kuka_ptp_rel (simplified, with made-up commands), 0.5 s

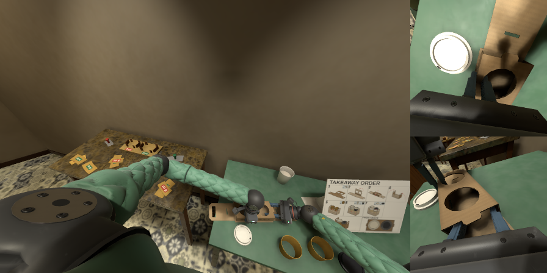R joints 38 46 -76 89 -51 46 -100, 632 -119 17, -12 89 -45, 99 14 0, 49. L joints 46 29 -88 111 47 -85 21, 518 -17 39, 0 0 -100, 88 47 0, 12. Torso joints 924. Base. Camera 137 38 875, 69 37 -63, 47 -89 0

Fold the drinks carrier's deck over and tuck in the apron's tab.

R: PTP_REL {A1 0.02, A2 -0.06, A3 0.02, A4 -0.15, A5 0.06, A6 0.10, A7 -0.03}
L: PTP_REL {A1 -0.35, A2 -0.16, A3 -0.17, A4 -0.83, A5 -0.33, A6 0.60, A7 -0.36}
L: GRIP(6.2)
